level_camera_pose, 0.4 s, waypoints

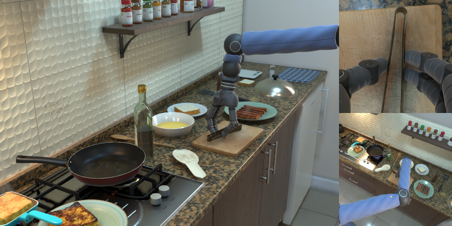R 200 669 1537, -16 97 -18, -75 0 66, 22, tips 0 -22 176, 15 22 178, -15 23 178. Base. Camera 1620, -1 36 93, 100 1 0
R550667634484597482425500566022t500500500i500500500m500500500 B500500500

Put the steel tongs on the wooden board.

R550667634484597481425500566062t500479500i500517500m500518500 B500500499
